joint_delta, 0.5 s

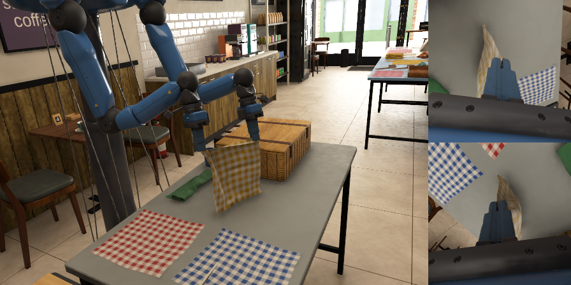R joints -22 7 112 -12 -111 -43, 474 -103 1054, 20 -12 -97, -84 49 -24, 2. L joints -11 20 91 4 -97 -108, 589 95 1036, 22 -12 -97, 83 -49 25, 2. Torso joints 838. Base. Camera 1058 -974 1451, -49 80 -34, 87 49 -7

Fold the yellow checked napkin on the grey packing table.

R482472486529515534498 L506470499490496490503 B500500500
